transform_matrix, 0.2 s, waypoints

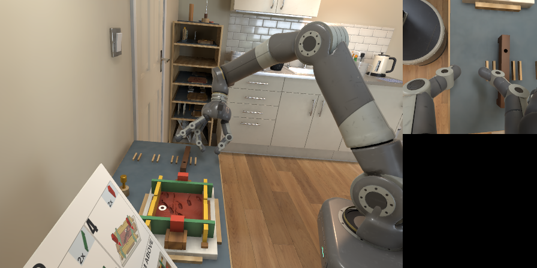R 546 -201 73, -7 52 -85, 96 28 9, 31, tips 0 -28 175, 30 124 157, 0 26 178, -30 125 157. Base. Camera 327 604 488, 28 -87 -40, -94 -34 8
matrix: -0.282 0.957 -0.069 0.546 0.808 0.276 0.521 -0.201 0.517 0.091 -0.851 0.073; gripper: 0.031; thumb: 0.000 -0.028 0.175; index: 0.030 0.124 0.157; middle: 0.000 0.026 0.178; ring: -0.030 0.125 0.157
base: 0.000 0.000 0.000

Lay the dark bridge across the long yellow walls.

matrix: -0.279 0.958 -0.068 0.558 0.811 0.273 0.517 -0.196 0.514 0.090 -0.853 0.074; thumb: 0.000 -0.029 0.175; ring: -0.030 0.124 0.157
base: 0.000 0.000 0.001
